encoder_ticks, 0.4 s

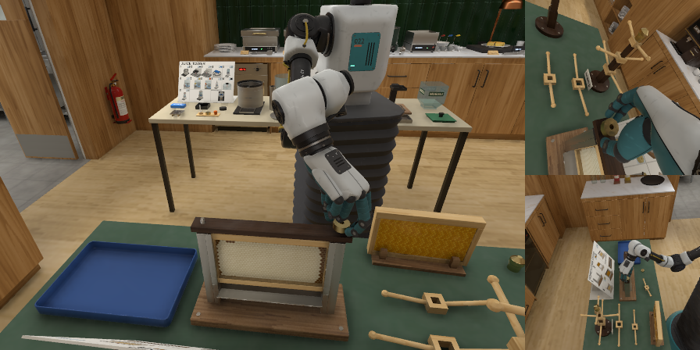R joints 45 8 86 30 -99 -28, 602 -222 255, 0 1 -100, 80 60 0, 31, tips 13 24 124, 24 70 126, 6 70 125, -10 42 56, -22 41 51. Torso joints 414. Base. Camera 1013 -397 599, -86 7 -50, 9 100 -2
2558,2143,3028,2388,922,1731,31,13,24,124,24,70,126,6,70,125,-10,42,56,-22,41,51,414,0,0,2048

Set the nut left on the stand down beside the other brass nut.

2515,1981,3049,1869,989,2197,40,15,19,125,23,74,126,6,74,125,-10,40,63,-21,40,57,414,0,0,2048
